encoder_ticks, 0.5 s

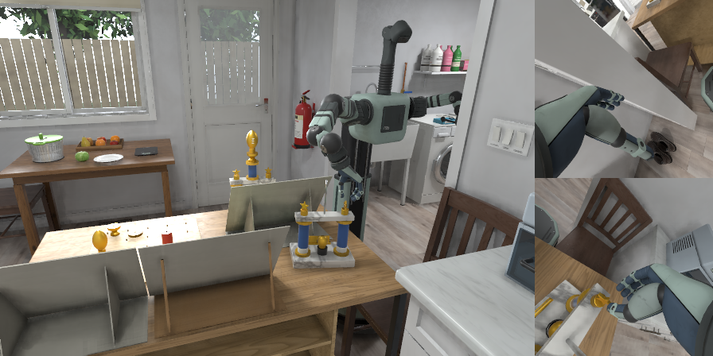R joints 122 51 -19 46 -56 -66 -63, 464 -535 1041, -7 -12 -99, 47 87 -14, 22, tips 13 22 104, 17 57 105, 3 57 105, -10 57 103. L joints 98 132 100 136 72 -27 -117, 218 400 1048, 0 1 -100, -77 64 0, 81, tips 13 10 103, 18 -89 104, 3 -90 105, -11 -90 102. Torso joints 811. Base. Camera 1313 -1290 1507, -83 43 -34, 46 89 1
3435,2630,1833,2573,1408,1298,1335,22,13,22,104,17,57,105,3,57,105,-10,57,103,3164,3551,3186,3593,2871,1737,714,81,13,10,103,18,-89,104,3,-90,105,-11,-90,102,811,0,0,2048

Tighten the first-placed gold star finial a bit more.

3438,2618,1782,2607,1376,1340,1325,21,13,24,105,18,57,105,3,55,105,-10,54,103,3164,3551,3187,3593,2871,1737,714,81,13,10,103,18,-89,104,3,-89,105,-11,-90,102,811,0,0,2048
